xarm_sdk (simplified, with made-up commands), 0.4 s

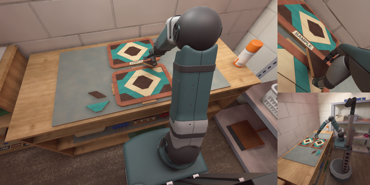R 613 -75 88, -4 -8 -100, 100 -4 -3, 33, tips 16 15 124, 15 80 125, 7 45 63. Base. Head -13 57. Camera 8 158 712, 53 -12 -84, -22 -98 0
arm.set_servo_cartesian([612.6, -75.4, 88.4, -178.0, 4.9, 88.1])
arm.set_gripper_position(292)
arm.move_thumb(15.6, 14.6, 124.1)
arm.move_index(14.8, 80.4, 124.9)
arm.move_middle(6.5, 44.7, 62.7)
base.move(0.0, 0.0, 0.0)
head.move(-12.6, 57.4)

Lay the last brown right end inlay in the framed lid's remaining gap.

arm.set_servo_cartesian([594.9, -122.1, 55.5, -176.8, 7.2, 87.3])
arm.set_gripper_position(157)
arm.move_thumb(16.0, 23.7, 123.2)
arm.move_index(15.7, 70.6, 124.0)
arm.move_middle(6.5, 44.8, 62.7)
base.move(0.1, 0.0, 0.0)
